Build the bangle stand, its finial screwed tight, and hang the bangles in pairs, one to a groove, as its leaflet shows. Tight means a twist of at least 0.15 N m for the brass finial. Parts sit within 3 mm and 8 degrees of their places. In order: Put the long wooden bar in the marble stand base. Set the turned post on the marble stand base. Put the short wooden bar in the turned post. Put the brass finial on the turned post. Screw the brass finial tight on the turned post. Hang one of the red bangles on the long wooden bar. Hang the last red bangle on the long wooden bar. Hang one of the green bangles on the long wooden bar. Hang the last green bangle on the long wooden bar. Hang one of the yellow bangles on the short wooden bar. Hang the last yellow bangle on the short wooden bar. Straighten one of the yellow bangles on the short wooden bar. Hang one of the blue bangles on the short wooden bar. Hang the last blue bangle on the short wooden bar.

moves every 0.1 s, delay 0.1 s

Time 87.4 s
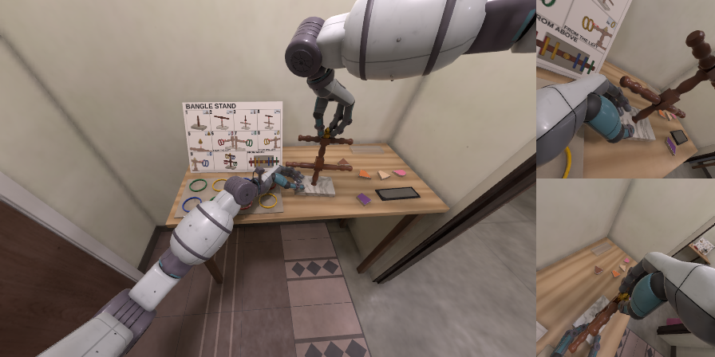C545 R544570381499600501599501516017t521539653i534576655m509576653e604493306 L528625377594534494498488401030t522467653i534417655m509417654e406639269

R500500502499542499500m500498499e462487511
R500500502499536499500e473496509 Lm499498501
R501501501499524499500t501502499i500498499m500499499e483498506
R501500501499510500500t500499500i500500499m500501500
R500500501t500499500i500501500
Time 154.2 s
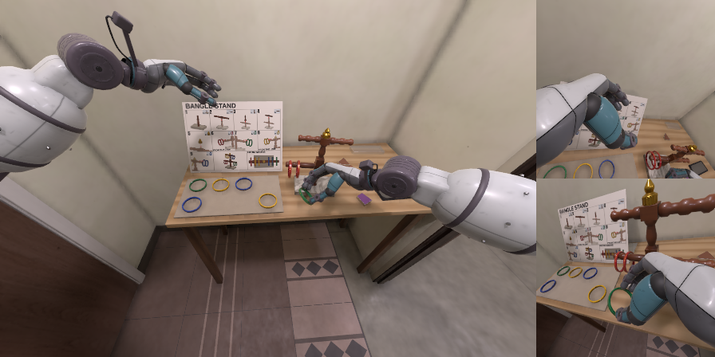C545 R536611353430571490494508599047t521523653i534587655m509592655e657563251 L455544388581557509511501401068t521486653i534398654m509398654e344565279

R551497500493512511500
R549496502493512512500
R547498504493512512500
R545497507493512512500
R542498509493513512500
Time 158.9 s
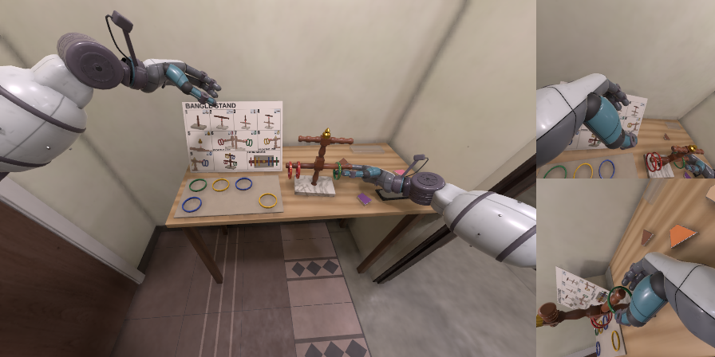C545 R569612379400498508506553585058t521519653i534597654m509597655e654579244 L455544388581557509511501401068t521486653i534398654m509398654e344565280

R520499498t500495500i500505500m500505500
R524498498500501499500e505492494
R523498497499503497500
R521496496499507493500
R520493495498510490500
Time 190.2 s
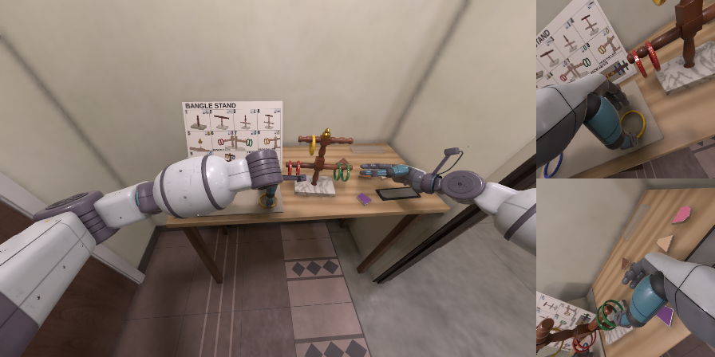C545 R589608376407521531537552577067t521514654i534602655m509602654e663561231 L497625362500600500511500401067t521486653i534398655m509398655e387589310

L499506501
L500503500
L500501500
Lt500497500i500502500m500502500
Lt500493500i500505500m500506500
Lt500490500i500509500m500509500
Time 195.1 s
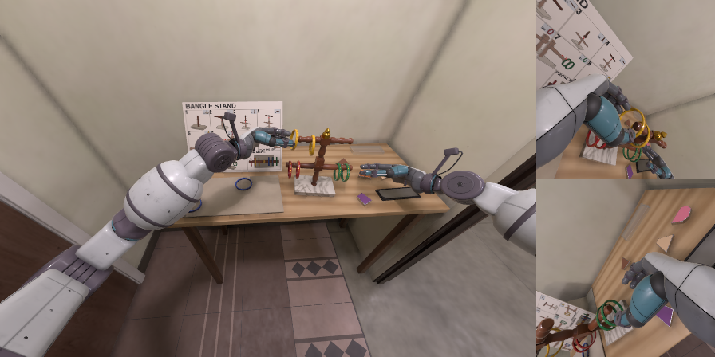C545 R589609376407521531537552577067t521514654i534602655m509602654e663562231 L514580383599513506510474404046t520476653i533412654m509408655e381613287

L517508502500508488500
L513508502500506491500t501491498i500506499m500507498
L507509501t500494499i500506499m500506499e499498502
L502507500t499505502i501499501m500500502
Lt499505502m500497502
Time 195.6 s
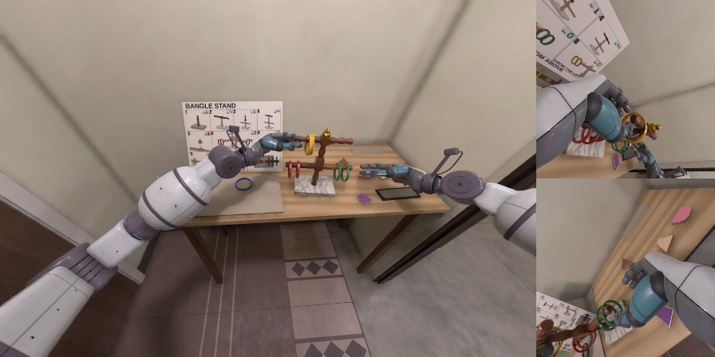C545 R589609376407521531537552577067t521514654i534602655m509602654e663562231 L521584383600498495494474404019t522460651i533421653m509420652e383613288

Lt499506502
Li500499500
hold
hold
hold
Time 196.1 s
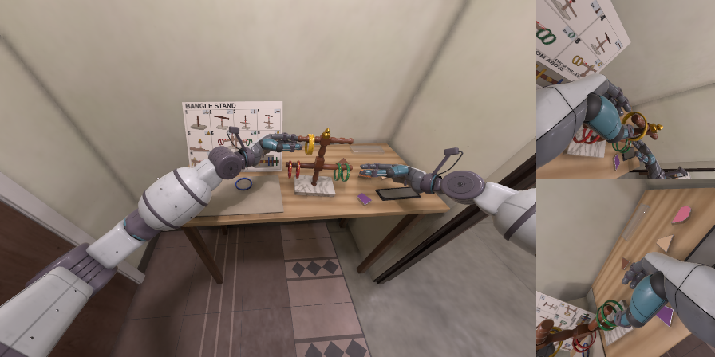C545 R589609376407521531537552577067t521514654i534602655m509602654e663562231 L521584383600498495494474404030t521467653i534417654m509417654e383613288

hold
hold
hold
hold
hold
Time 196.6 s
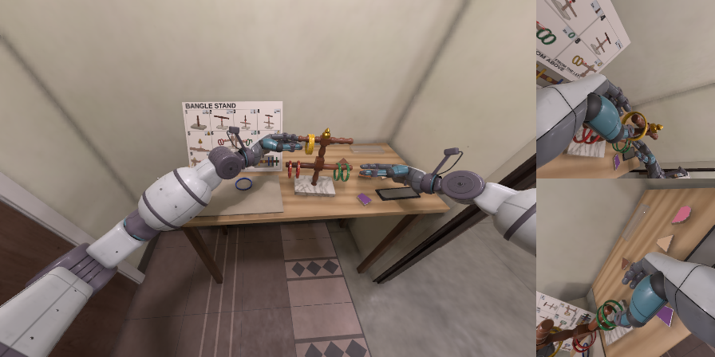C545 R589609376407521531537552577067t521514654i534602655m509602654e663562231 L521584383600498495494474404030t521467653i533417654m509417654e383613288

hold
hold
hold
L501500500t500503500i500498500m500498500
L502500500t500506500i500494500m500494500
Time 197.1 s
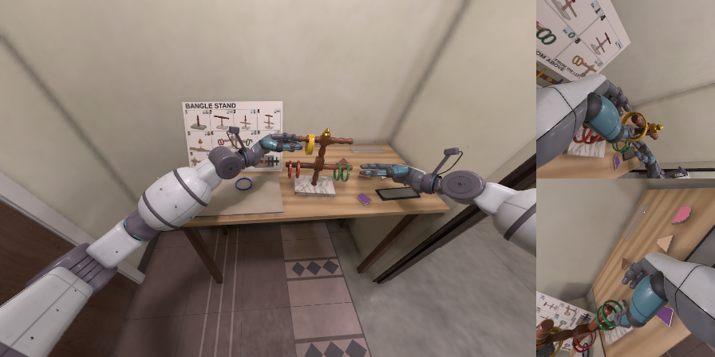C545 R589609376407521531537552577067t521514654i534602655m509602654e663562231 L521584383600498495494474404030t521467653i533417654m509417654e383613288

L502500499t500509500i500491500m500491500
L502500499t501511500i500489500m500489500
L502500499t501511500i500489500m500489500
L503500499t500512500i500489500m500489500
Lt500512500i500489500m500489500
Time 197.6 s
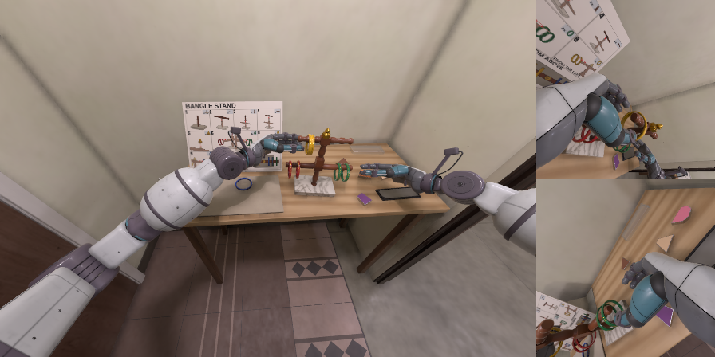C545 R589609376407521531537552577067t521514654i534602655m509602654e663562231 L522584383600498495494474404058t522481653i534403654m509403654e384614288

L502500500i500492500m500492500
L503500500m500495500
L503500499
L502500499
L502499499
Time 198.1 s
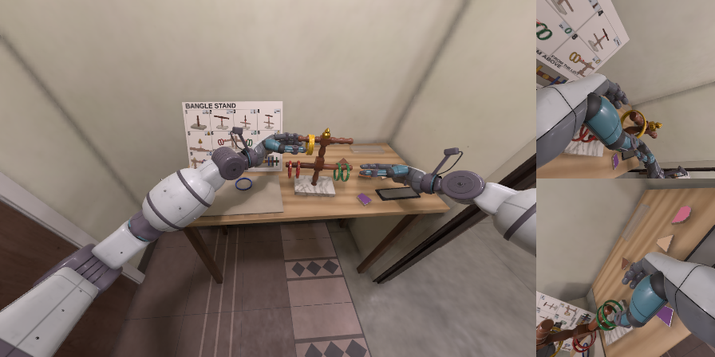C545 R589609376407521531537552577067t521514654i534602655m509602654e663562231 L523584383600498495494474404077t521491653i534393654m509393654e385615288

L504499499
L505500500
L507500500
L508500500
L509500499
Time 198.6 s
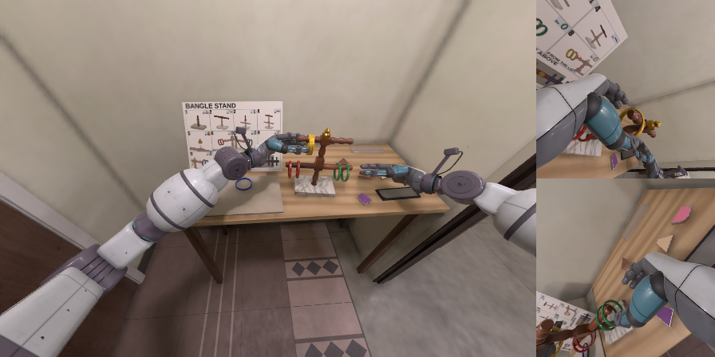C545 R589609376407521531537552577067t521514654i534602655m509602654e663562231 L526584382600498495494474404077t521491653i534393654m509393654e387616288

L508500499
L505499500
hold
hold
hold
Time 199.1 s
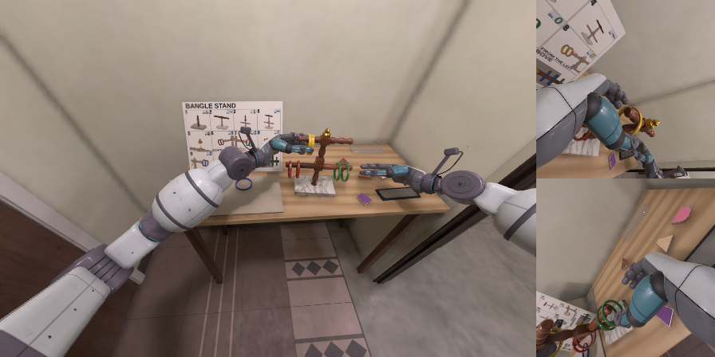C545 R589609376407521531537552577067t521514654i534602655m509602654e663562231 L529584382600498495494474404077t521491653i534393654m509393654e391617289

hold
hold
hold
hold
hold
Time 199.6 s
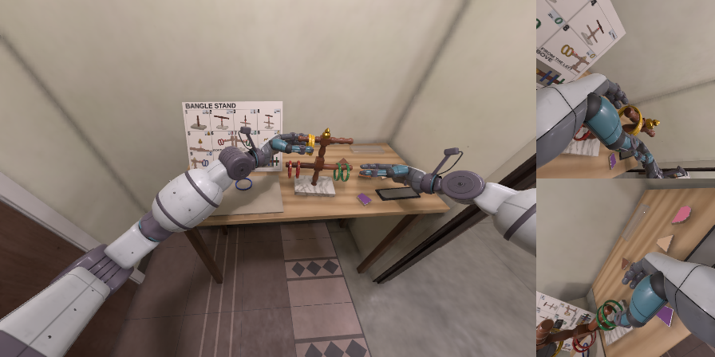C545 R589609376407521531537552577067t521514654i534602655m509602654e663562231 L529584382600498495494474404077t521491653i534393654m509393654e391617289

hold
hold
hold
hold
hold
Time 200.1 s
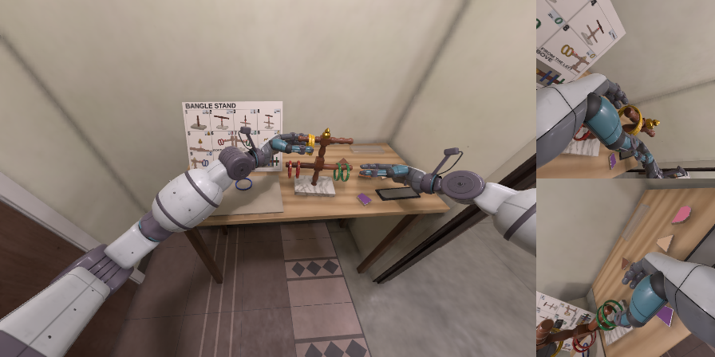C545 R589609376407521531537552577067t521514654i534602655m509602654e663562231 L529584382600498495494474404077t521491653i534393654m509393654e391617289

hold
Lt500499500i500501500m500501500
Lt500495500i500505500m500504500
Li500506500m500505500
Lt500495500i500506500m500505500
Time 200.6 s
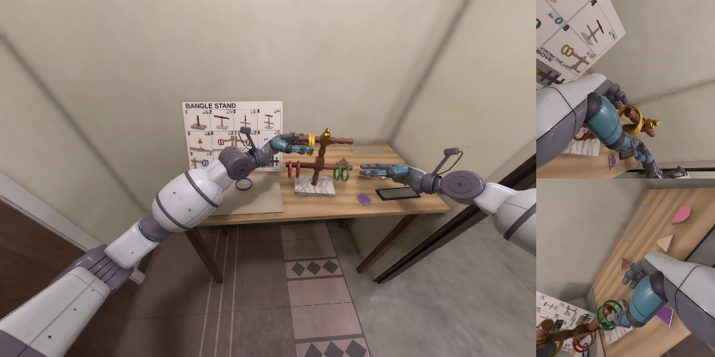C545 R589609376407521531537552577067t521514654i534602655m509602654e663562231 L529584382600498495494474404073t521488653i534396654m509395654e391617289

Lt500496500i500505500m500505500
Lt500501500i500500501m500505500
Lt500499500i500501500m500501500
Lt500495500i500502500
hold
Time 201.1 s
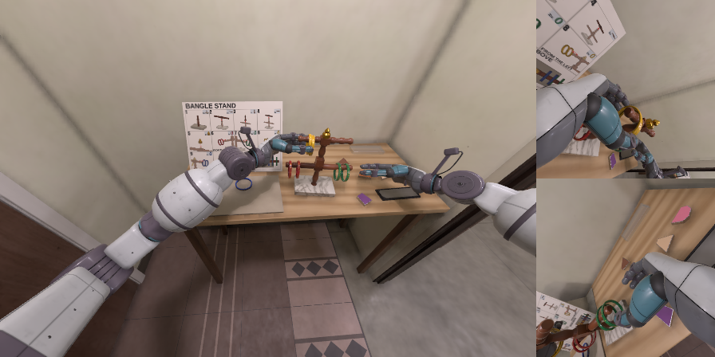C545 R589609376407521531537552577067t521514654i534602655m509602654e663562231 L529584382600498495494474404068t521487653i534399655m509400654e391617289

Lt500494500m500501500
Li500503500m500502500
hold
hold
hold
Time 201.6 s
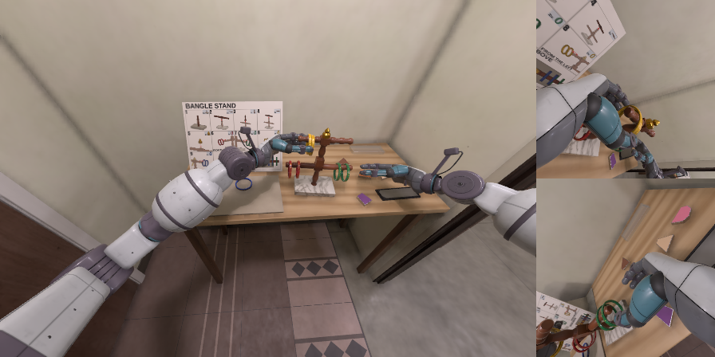C545 R589609376407521531537552577067t521514654i534602655m509602654e663562231 L529584382600498495494474404066t521486653i534400655m509399655e391617289

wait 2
L499499500
L497498500
L494498500
L492499501
L491499501
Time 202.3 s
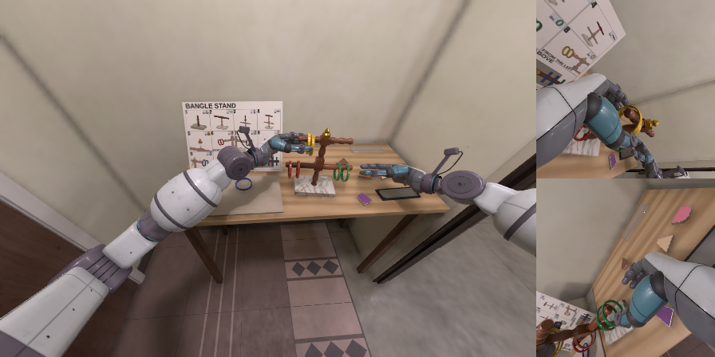C545 R589609376407521531537552577067t521514654i534602655m509602654e663562231 L528583382600498495495474404066t521486653i534400655m509399655e389617289

L492499501
L495500500
hold
hold
hold
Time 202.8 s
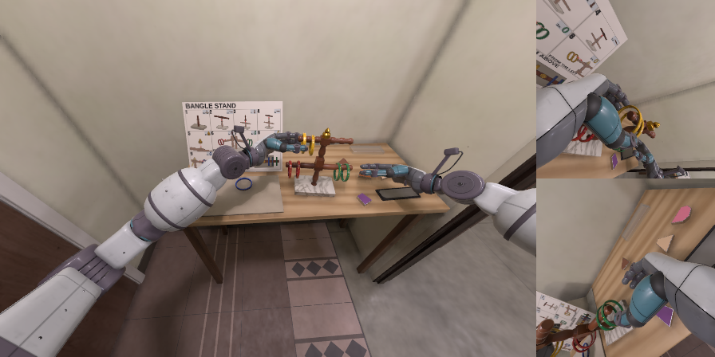C545 R589609376407521531537552577067t521514654i534602655m509602654e663562231 L524583382600498495494474404066t521486653i534400655m509399655e386616288

L500502500500499500500t502495500i499503500
L501503500500498500500
L501504500500498500500
L501504500t500496500i500502500
Lt500499500i500501500m500501500
Lt499500500i500499500m500499500
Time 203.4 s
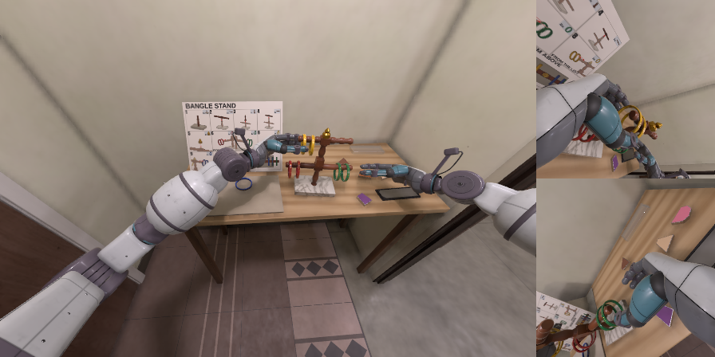C545 R589609376407521531537552577067t521514654i534602655m509602654e663562231 L524584383600498497497474404066t522486654i533400655m509399655e388618287

Lt499501500
Li500499500m500498500
L500500500t500501500i500499500
Lt500504500i500497500m500497500
Lt500505500i500495500m500495500
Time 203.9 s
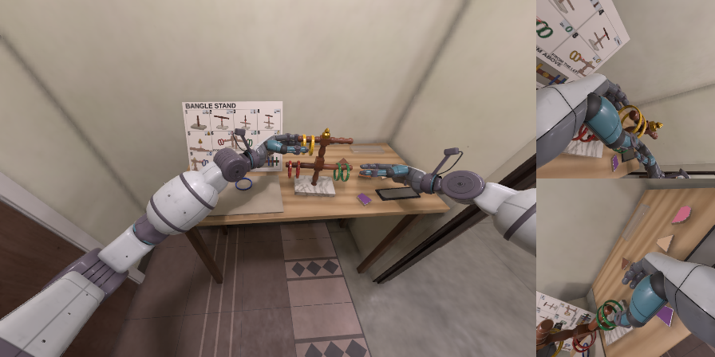C545 R589609376407521531537552577067t521514654i534602655m509602654e663562231 L525585383600498497497474404069t522487654i534398655m509398655e388618287

Lt500504500
Lt500501500
hold
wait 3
L504500500500501500500
L509500500500502500500e501494507
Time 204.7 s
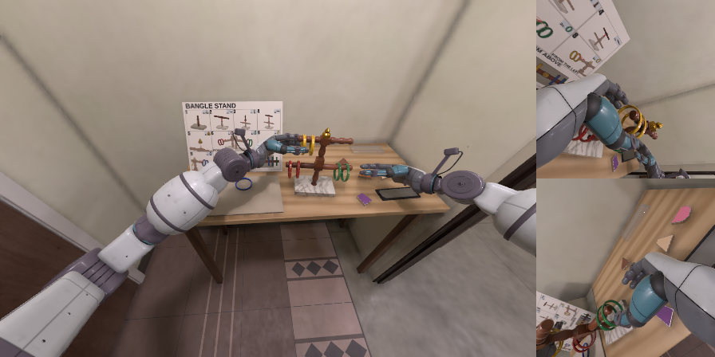C545 R589609376407521531537552577067t521514654i534602655m509602654e663562231 L525585383600498497497474404078t522491654i534393655m509393655e388618287

L511500500500503500500e502493509
L510500500500503500500e503495509
L511500500500503500500e504496508
L510499500500503500500e504495508
L506499500e502496505
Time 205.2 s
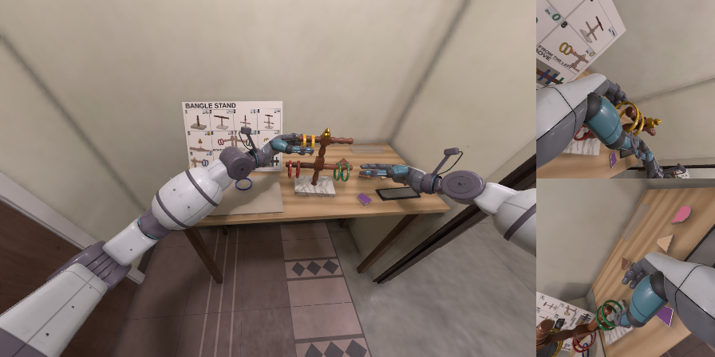C545 R589609376407521531537552577067t521514654i534602655m509602654e663562231 L530585382600498492492474404078t522491654i534393655m509393655e390615291

hold
hold
Lt500499500i500501500m500502500
Lt500496500i500505500m500505500
Lt500492500i500508500
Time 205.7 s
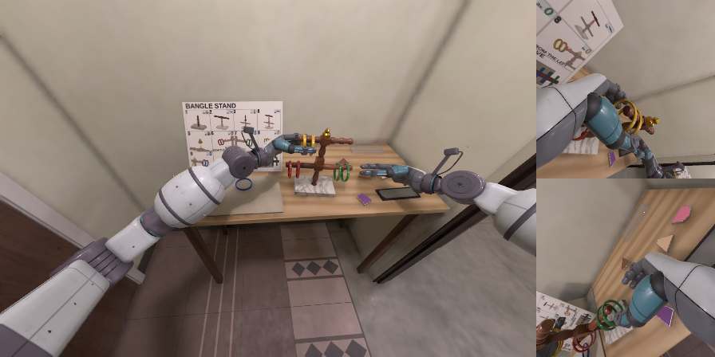C545 R589609376407521531537552577067t521514654i534602655m509602654e663562231 L532584382600498491490474404077t522491654i534394655m509394655e390614292

Lt500491500i500505500m500505500
Lt500497500i500505500m500505500
Lt500501500i500501500m500501500
Lt500498500i500503500m500501500
Lt500496500
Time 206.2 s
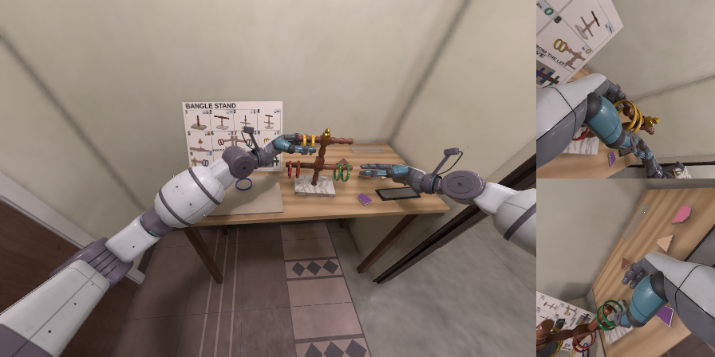C545 R589609376407521531537552577067t521514654i534602655m509602654e663562231 L532584382600498491490474404067t521487654i534400655m509399655e390614292

Lt500495499m500502499
hold
Lt500495500i499503500
Lm500502500
hold
Lt501495500
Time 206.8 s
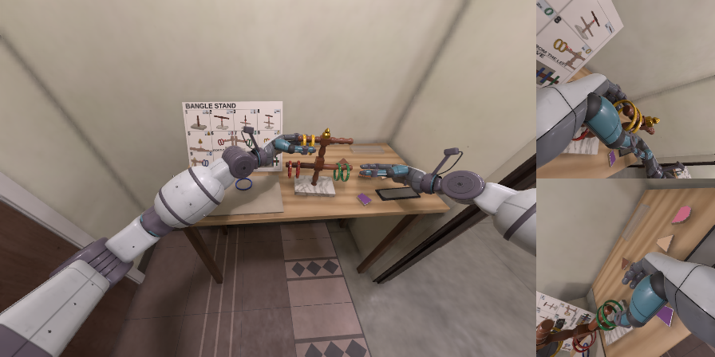C545 R589609376407521531537552577067t521514654i534602655m509602654e663562231 L532584382600498491490474404066t521486654i534400655m509400654e390614292

hold
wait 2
L500499500
L501499499500498500500
L502500498500497500500
L502501498500497500500
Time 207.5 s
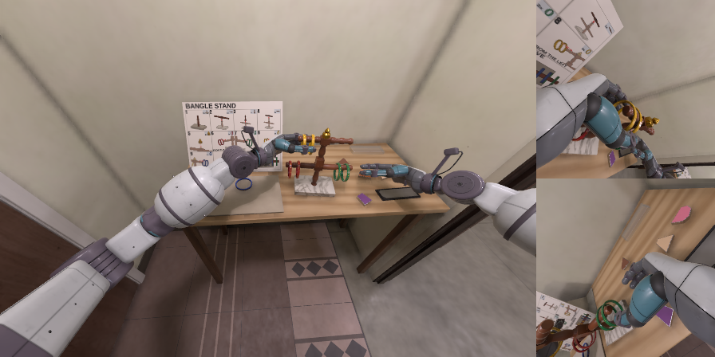C545 R589609376407521531537552577067t521514654i534602655m509602654e663562231 L532584382600498492491474404066t522486654i533400655m509400654e391615291

L501500500t500496500m500501500
Lt500499500i500501500
Lt500501500i500499500m500499500
hold
Lt500501500i500499500m500499500
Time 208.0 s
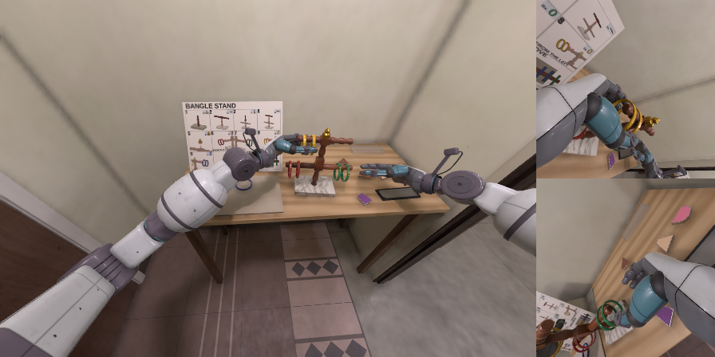C545 R589609376407521531537552577067t521514654i534602655m509602654e663562231 L532584382600498494494474404067t522487654i534399655m509400654e393618290

Lt500501500i500498500m500498500
Lt500503500i500496500m500497500
Lt500506500i500494500m500493500
Lt500504500
hold
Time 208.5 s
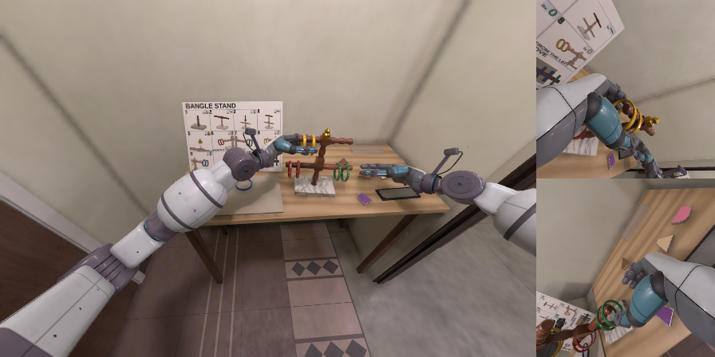C545 R589609376407521531537552577067t521514654i534602655m509602654e663562231 L532584382600498494494474404074t522490654i534395655m509396654e393618290

hold
hold
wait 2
L500501499t500497500i500502500m500504500
L500501498t500494500i500505500m500507500
Lt500491500i500509500m500510500
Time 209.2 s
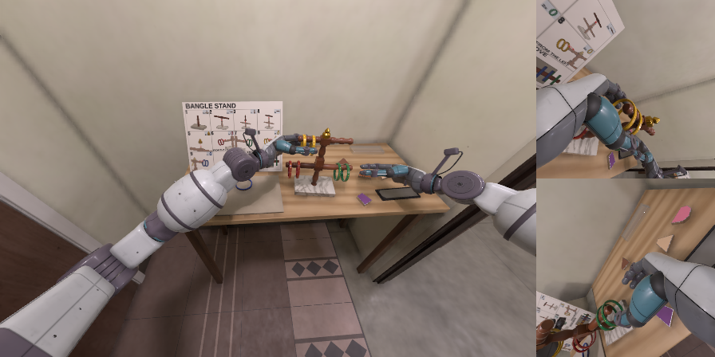C545 R589609376407521531537552577067t521514654i534602655m509602654e663562231 L532585382600498494494474404077t522491654i534393655m509394654e393618290

Lt500497500i500504500m500505500
Lt500497500i500504500m500504500
Lt500499500i500500499m500501500
Lt500496500i500501500
hold
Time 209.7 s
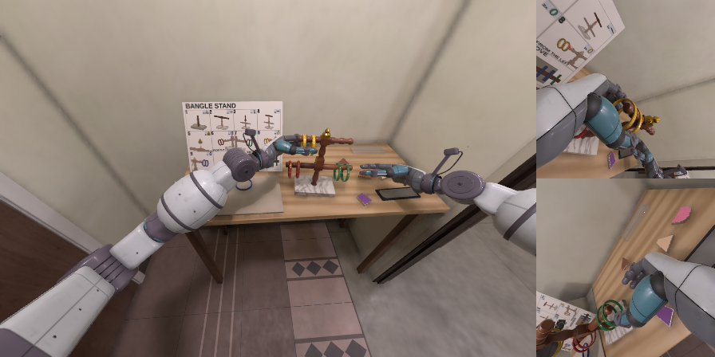C545 R589609376407521531537552577067t521514654i534602655m509602654e663562231 L532585382600498494494474404067t522487654i534399655m509400655e393618290

Lt500495499i500502500m500502499
L500500500499500500500
L500499500494500501500i500503500m500503500
L500499501489500501500m500503500
L500499501486500501500
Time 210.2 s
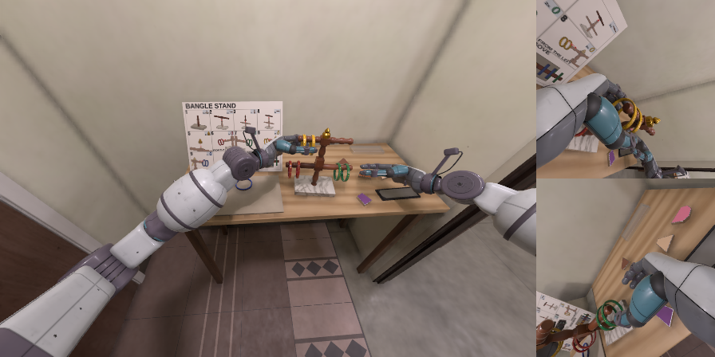C545 R589609376407521531537552577067t521514654i534602655m509602654e663562231 L532584382600498495494468405066t521486653i534399655m509400654e393618290

L500499501485500501500e500492509
L500499501484500502500
L500500501485501502500
L500501500491501501500
L500502500
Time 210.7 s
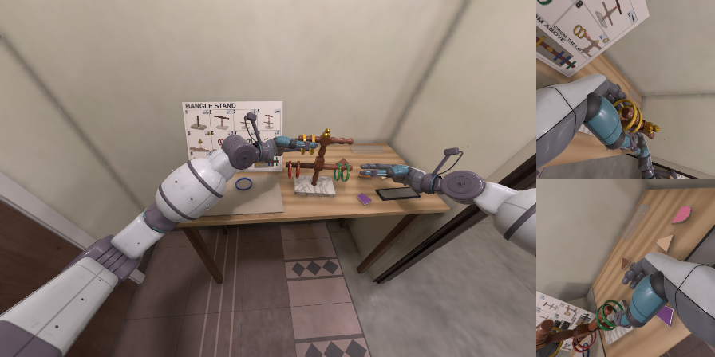C545 R589609376407521531537552577067t521514654i534602655m509602654e663562231 L532584382600498495495443418066t521486653i534399655m509401655e394615294

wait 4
Lt500496500m500502500
Lt500499500i500501500m500501500
Lt500501500i500499500m500499500
hold
Lt500501500i500498500m500498500
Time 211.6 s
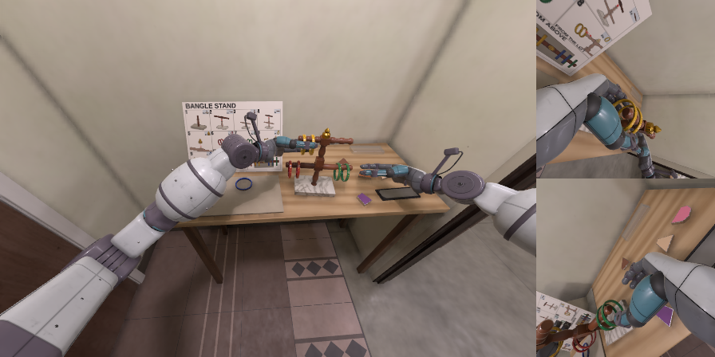C545 R589609376407521531537552577067t521514654i534602655m509602654e663562231 L532585382600499494495443418067t522487653i534399655m509401655e394615295

Lt500501500
Lt500503500i500497500m500496500
Lt500506500i500494500m500492500
Lt500504500
hold
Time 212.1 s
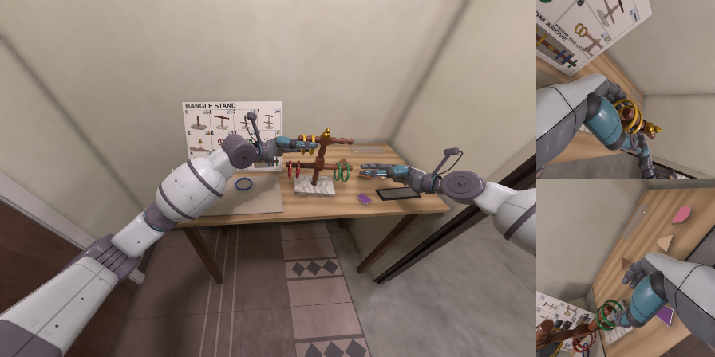C545 R589609376407521531537552577067t521514654i534602655m509602654e663562231 L532585382600499494495443418074t522490653i534395655m509396655e394615295

hold
hold
hold
hold
L492500501t500503500i499497500m500497500
L483500501i499496500
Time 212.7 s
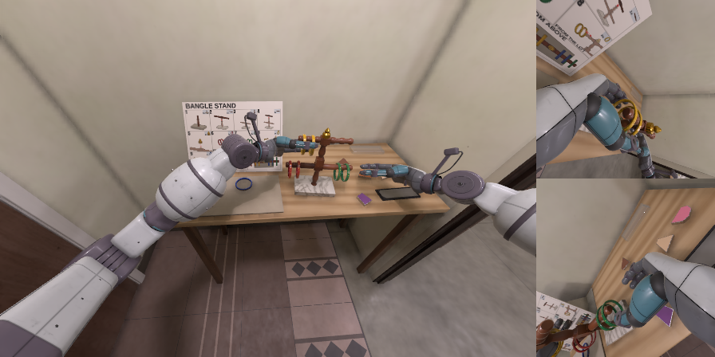C545 R589609376407521531537552577067t521514654i534602655m509602654e663562231 L532585382600499494494443418080t522492653i534392655m509392655e394615295

L479500502t500503500m500497500
L480499501
L480499501
L480499502500499501500t500497500m500502500
L481498502501497503500t500494500i500503500m500505500
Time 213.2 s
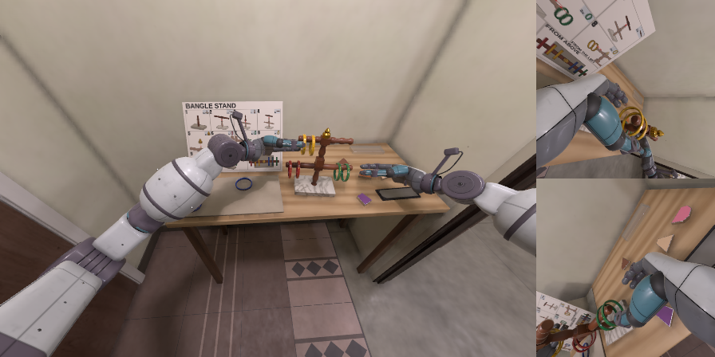C545 R589609376407521531537552577067t521514654i534602655m509602654e663562231 L521584383600499495495443418087t522495653i533388655m509388655e386612291

L483496500502495506500t500494500i500507500
L483494498503492510500t500494500i500509500m500505500
L483492498504490512500t500496500i500503500m500505500e488489501
L485492498504491512500i500503500
L488494499503493510500t500497500i500500499m500502500
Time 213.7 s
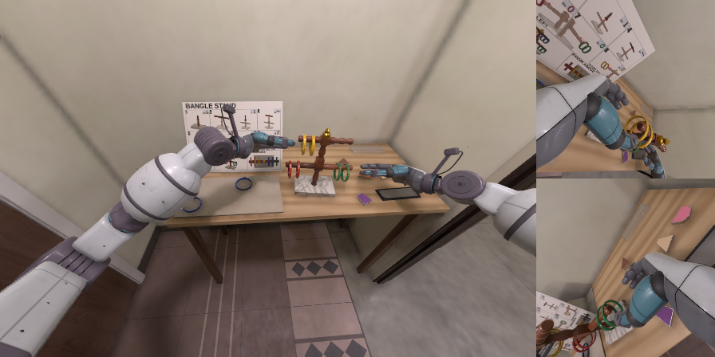C545 R589609376407521531537552577067t521514654i534602655m509602654e663562231 L511582383599514509515448416072t522488653i533396655m509396655e380609290

L494497500502496505500t499500500m500501500
Lt500499500m500501500
L500500500i500501500
L500500500500500500500
R500500498500500499500 L498498500500500501500
R501499488499499495500 L485488501499500504500
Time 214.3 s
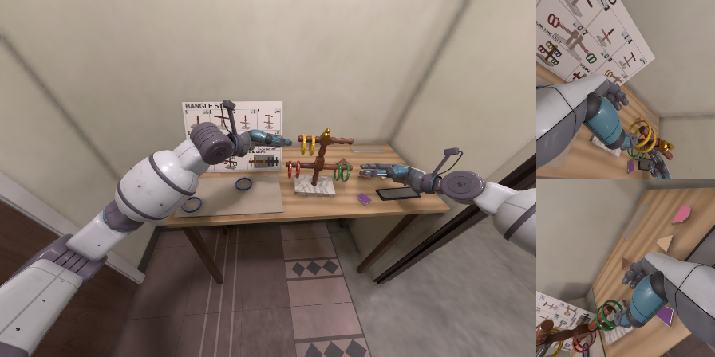C545 R589609376407521531537552577067t521514654i534602655m509602654e663562231 L508581383597521514523451416068t522486653i533397654m509398655e378607290

R502497477498498490500 L470477502498500506500
R500496467497497485500 L461471502497500508500
R495497463497496483500 L458469502497500509500e473462505
R488499465497496482500 L458469503497501510500e474460504
R479501470496496481500 L458469504497501510500e477463503
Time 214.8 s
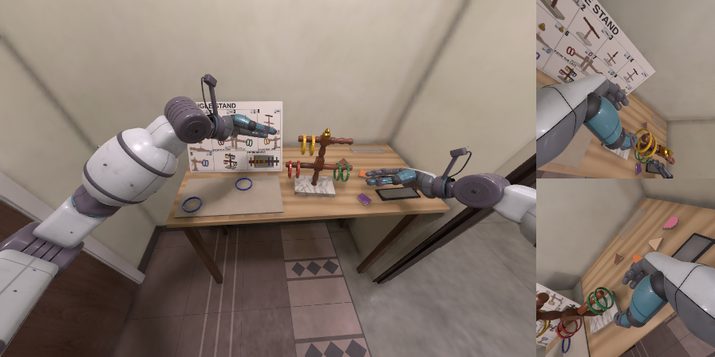C545 R589608363412540527545546577067t521514654i534602655m509602654e666552223 L493570384594532514529451418068t522486653i533397654m509398655e368594292

R467503475496496481500 L459469504496501509500e480465502
R457504480496496482500 L459470504496500509500
R449505486497496483500 L458469504497500509500
R444506491497497484500 L458470504497501510500
R442507496497497486500e483531553 L462471504497501509500
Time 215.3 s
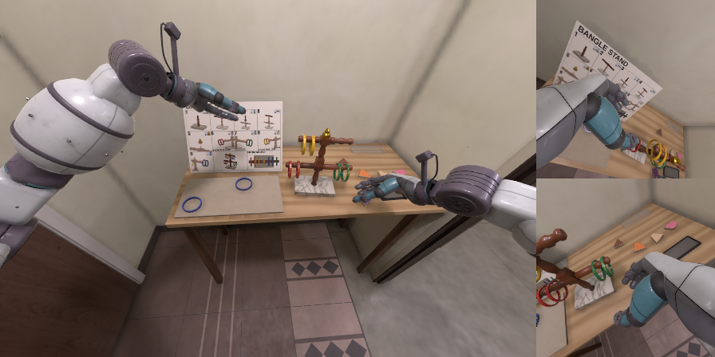C545 R571611349430569519554534577067t521514654i534602655m509602654e665553227 L470554386587548511537452421068t522486653i533397654m509398655e357575293

R442507500497497488500 L468475503498500508500
R442507502498497489500 L481486502
R442507504498497490500 L493495501499500502500
R441507506497498490500e460529565
R442507507497498490500e454524565
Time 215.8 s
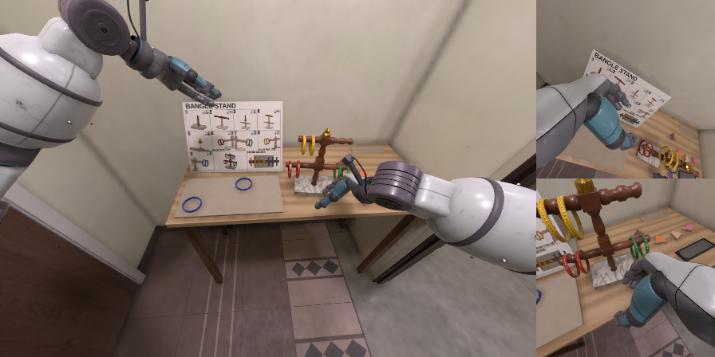C545 R542615349446583513557525578067t521514654i534602655m509602654e652571257 L456544387581557509541453422068t522486653i533397654m509398655e354566294

R442505509498498490500e449520563 L500501500
R442504510498498489500e444515562
R443502512498497489500e440510559
R444500516498497489500e437504555
R446499519498498488500e435498551
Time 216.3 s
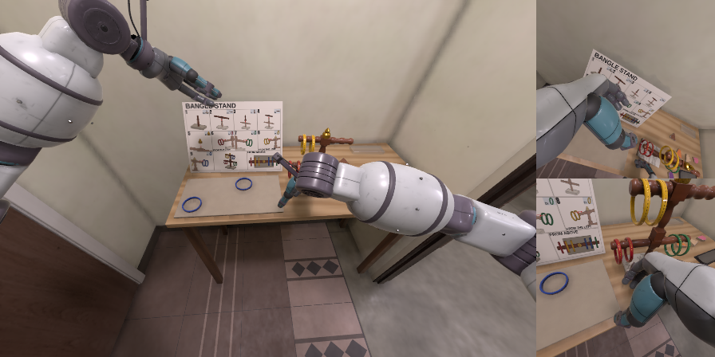C545 R512618354462592508558517579067t521514654i534602655m509602654e624581290 L456544387581558508542453422068t522486653i533397654m509398655e354566294

R447496522498498488500e433492547
R449494525498498488500e434488542
R452491529498498488500e435483537
R457488534498497488500e438474532
R462486536499497488500e444457530
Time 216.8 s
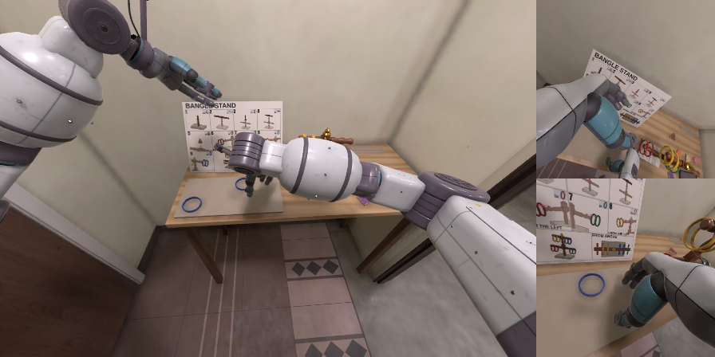C545 R485616367484599502558508581067t521514654i534602655m509602654e588576315 L456545387581558508542453422068t522486653i533397654m509398655e354566294

R471486532499498490500e456447525
R481489525500499493500e468458516
R491493514
R498498504501500499500
hold
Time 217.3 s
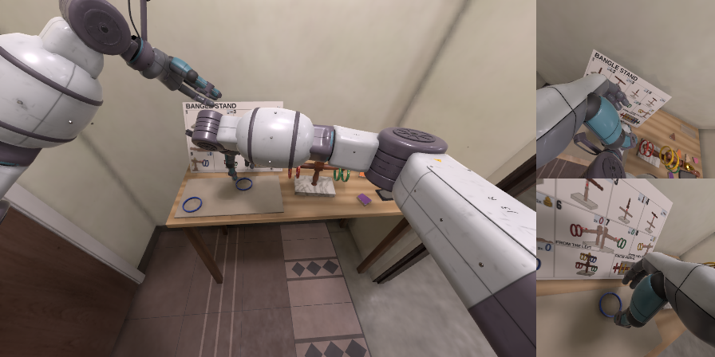C545 R471611381500600500556500583067t521514654i534602655m509602654e567556326 L456545387581558508541453422068t522486653i533397654m509398655e355566294

R501500500
hold
hold
R500512503
R500524505
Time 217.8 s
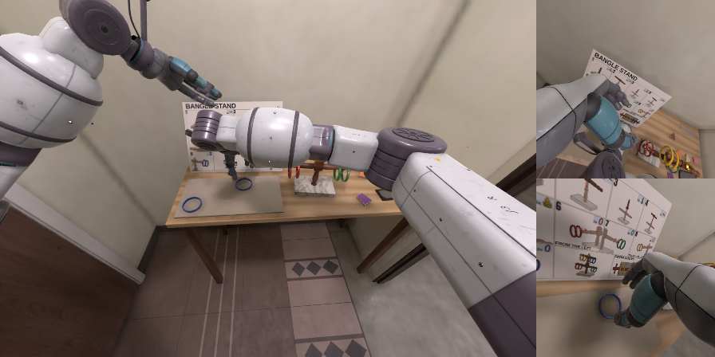C545 R471611381500600500556500583067t521514654i534602655m509602654e567556326 L456545387581558508541453422068t522486653i533397654m509398655e354566294

R500528506
R500524505e498508499
R500519503
R500514501
R500512500
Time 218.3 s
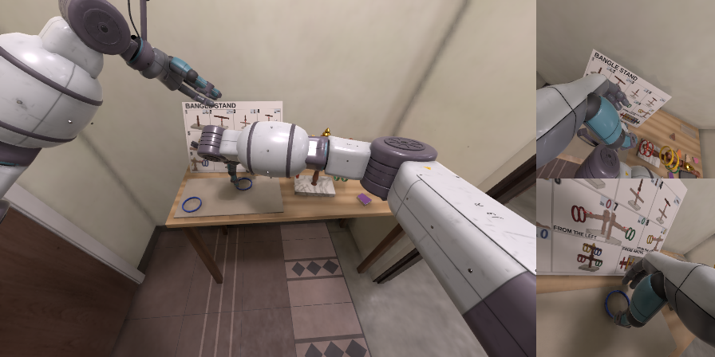C545 R471623384500600500556500583067t521514654i534602655m509602654e565562325 L456545387581558508541453422068t522486653i533397654m509398655e354566294

R500511500
R500507500
hold
hold
Rt500504500i500497500m500497500
